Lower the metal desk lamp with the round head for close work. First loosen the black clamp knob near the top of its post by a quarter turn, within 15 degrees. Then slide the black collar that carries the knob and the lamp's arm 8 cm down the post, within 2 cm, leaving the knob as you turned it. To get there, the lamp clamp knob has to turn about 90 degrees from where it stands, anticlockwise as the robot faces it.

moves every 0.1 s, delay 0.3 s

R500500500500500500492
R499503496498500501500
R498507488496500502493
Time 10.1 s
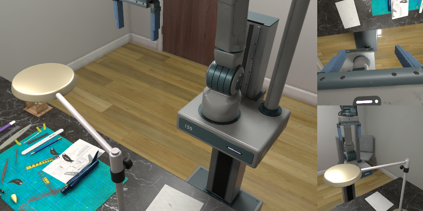C537 R488583434500600499422501563110e556551482

R497512478492499504500
R496518467488498506492
R497521462485498508500
R499522461483499510492
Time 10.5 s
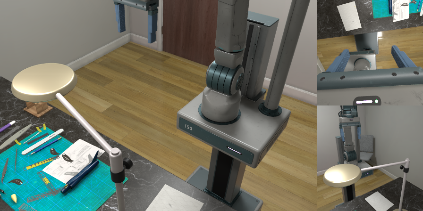C537 R487585431498600496422502563094e557551482

R501522461483499511500
R503521463483499511493
R505520464483499511500
R506520466483499511492
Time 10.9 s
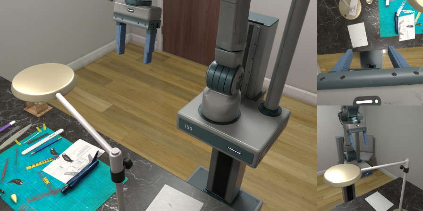C537 R487594416487596475420505560078e559551485

R508518468483499512500
R508517469484499512492
R508516470484499512500
R508516471484499512494
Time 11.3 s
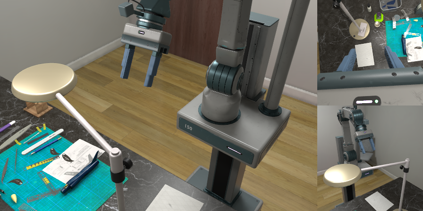C537 R489602401474585454419507558063e564551491

R508515472483500512500
R509513473484500512500
R508513473484500513500
R506512473484500513500
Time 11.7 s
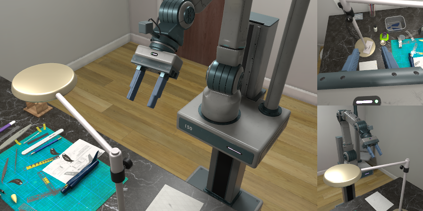C537 R492609389462567436417506556049e566552495

R504511473484500512500
R503510474484500512500
R501508474484500513500
R499507475485501513500
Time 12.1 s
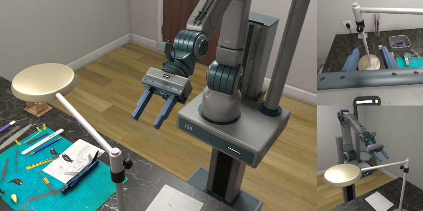C537 R495614378452543424417504555049e565551492

R497505477486501512500
R495504481487500510500
R495502486490500508500
R495501491493500506500
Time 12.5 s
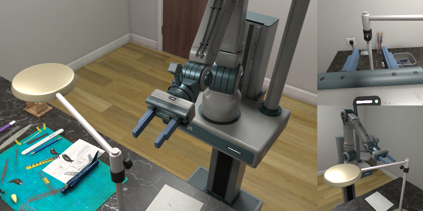C537 R495617368446517418417501555049e558551478

R498500495496500503500
R499500498498500501500
hold
hold
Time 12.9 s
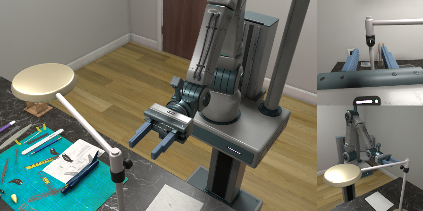C537 R493618363445501417417500555049e553553465

R494499494500500500496
R489499487500499500490
R485500481
R485501480500500500496
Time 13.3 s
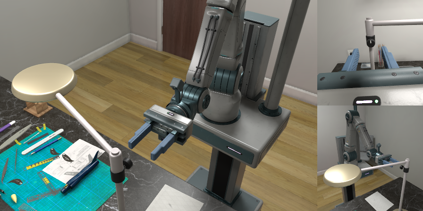C537 R493618362445500417417500555049e552553463

R487500481
R490500484
R494500491
hold
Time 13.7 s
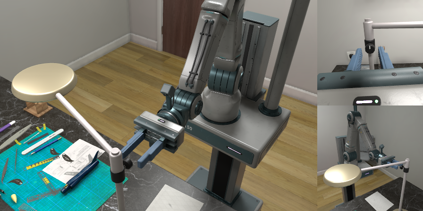C537 R487618355445500416416500555035e549555458

hold
hold
R500500500500499500464
hold
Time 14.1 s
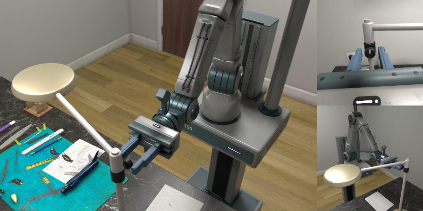C537 R485618351445500416416500555035e547556454

R500500500500500500500
hold
R500500500501500501500
R500500500505500507500
R500500500510500515500
R500500500516500525500
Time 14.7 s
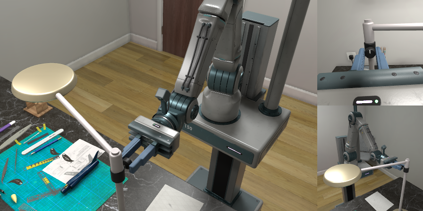C537 R485618351446500416416500554023e547556454

R500500500521500533500
R500500500524500537500
R500500500525500537500
R500500500525500537500
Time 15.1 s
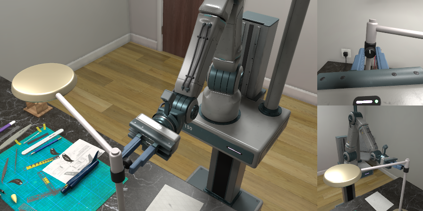C537 R485618351446500416418477553023e548556454

R500500500525500538500
R500500500525500538500
R501500500524500536500
R501500500520500529500
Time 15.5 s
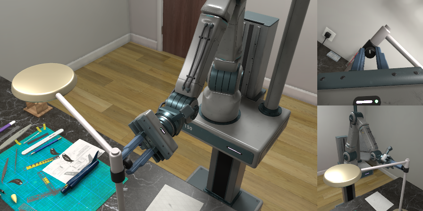C537 R485618352445500416445424536023e549556453

R501500500514499521500
R501500500508499512500
hold
hold
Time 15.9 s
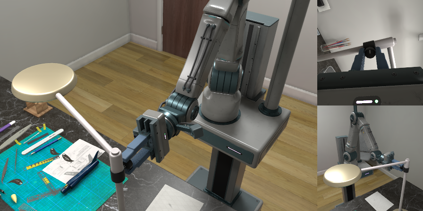C537 R485618352445500417490401507023e551556452

hold
R501504500
R501508500
R501515500
R501520500
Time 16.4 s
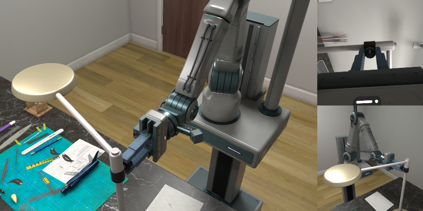C537 R485618352446500416500400500023e551556452

R501524500
R501524500
R501524500
R501524500
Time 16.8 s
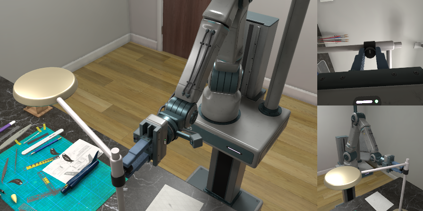C537 R485622352446499416501400501023e550558448

R501525500
R501524500
R501519500
R501513500
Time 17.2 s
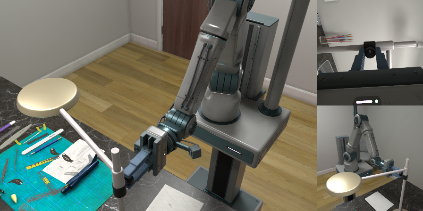C537 R485631352446499416501400501023e548561441

R501508500
hold
hold
hold
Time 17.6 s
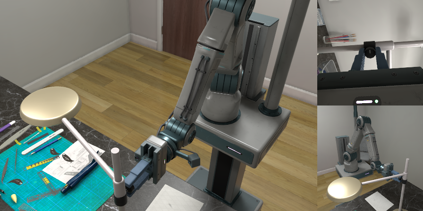C537 R485638352445499416501400501023e547564436

R501502500501500499522
hold
hold
R500500500
R502500503500500500509
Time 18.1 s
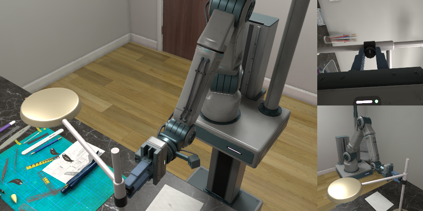C537 R485638352445499416501400501027e546565435

R505500508
R510500516500500500517
R514499522
R516499525500500500509
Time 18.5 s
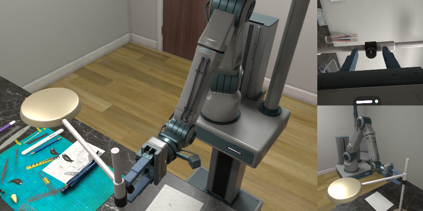C537 R485639352445500416500400500054e547564436

R517500526
R515500524
R513500519
R508500512
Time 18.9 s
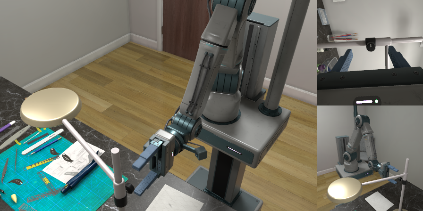C537 R490639360445500416500400500080e549561440

hold
R500500501
hold
hold
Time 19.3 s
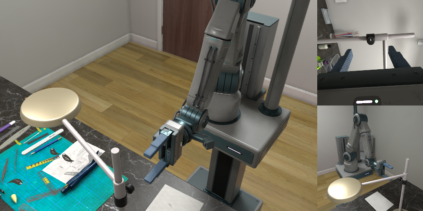C537 R496639368445500416500400500080e550559445

hold
hold
hold
hold
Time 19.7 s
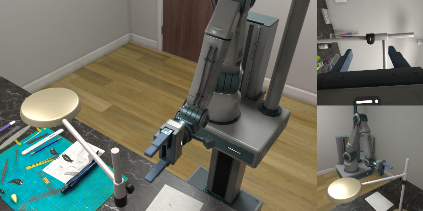C537 R496639368445500416500400500080e550559445

hold
hold
hold
hold
